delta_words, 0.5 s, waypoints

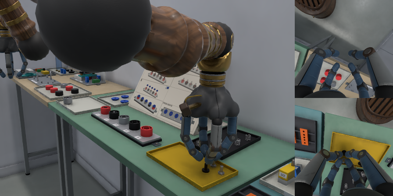R 153 318 645, 0 100 0, -6 0 100, 17, tips 0 -18 178, 19 0 179, 0 18 179, -19 0 179. L -667 247 1357, 0 100 0, -93 0 -36, 47, tips 0 33 179, 33 0 179, 0 -34 179, -34 0 179. Base. Camera 371, 0 26 97, 100 -1 0

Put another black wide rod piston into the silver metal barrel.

R down 22 close 1t500500500i500500500m500500500r500500500 L right 0 open 1t500500500i500500500m500500500r500500500 B500500500
